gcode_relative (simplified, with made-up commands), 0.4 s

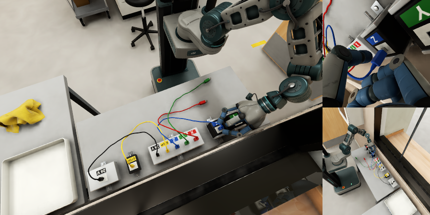R 600 -42 100, 8 -69 -72, 99 11 0, 22, tips 0 -22 157, -17 0 122, 0 18 157, 23 0 93. Base. Camera 692 -316 717, -38 7 -92, 27 96 -4

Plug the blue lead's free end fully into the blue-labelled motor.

G91 G1 X0.5 Y0.1 Z6.0 A0.0 B0.0 C0.0 S32.5
M100 (middle) 0.0 5.3 0.6
